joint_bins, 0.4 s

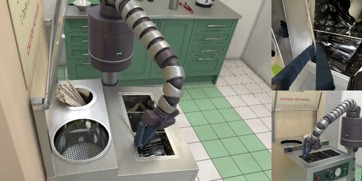R joints -8 36 -5 0 -31 26 8, 743 26 273, 10 -45 -89, -27 85 -46, 5. Torso joints 396. Camera 1455 -234 1153, -76 23 -60, 22 97 9

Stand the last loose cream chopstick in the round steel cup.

121 110 131 151 117 116 182 0 128
